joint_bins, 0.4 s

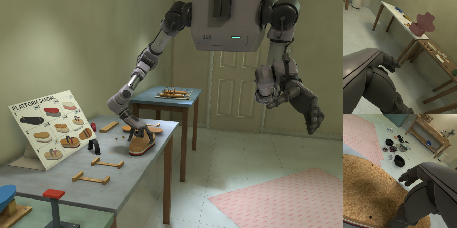R joints -36 44 104 80 -74 -110, 126 -373 48, -3 4 -100, -27 96 5, 96, tips 15 -12 123, 26 105 124, 5 107 125, -11 40 66, -27 37 59. L joints -22 -7 139 -25 -58 101, 407 310 352, 84 -29 -45, -22 -95 20, 96, tips 15 12 123, 26 -105 124, 5 -106 125, -16 -106 122, -40 -102 103. Torso joints 626. Base. Camera 1167 337 526, -86 -44 -26, -46 89 3

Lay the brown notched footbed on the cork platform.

114 151 146 143 144 139 255 128 128 128 128 128 128 128 128 128 128 128 128 128 128 128 128 129 128 128 128 128 255 128 128 128 128 128 128 128 128 128 128 128 128 128 128 128 128 128 128 128
